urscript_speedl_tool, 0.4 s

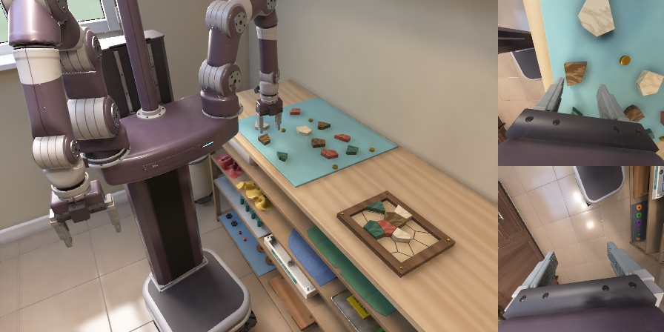R -366 578 525, 0 100 0, 92 0 39, 94. L 65 712 1190, 1 100 0, 95 -1 31, 63. Base. Camera 1645, -1 60 80, 100 2 0

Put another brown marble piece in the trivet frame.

speedl(in_tool([0.001, 0.000, 0.000, 0.00, 0.00, 0.00]), a=5) # right
rq_move(0) # right
speedl(in_tool([0.039, -0.041, 0.044, 0.00, 0.00, 0.20]), a=5) # left
rq_move(85) # left
set_base([0.000, 0.000, 0.000])
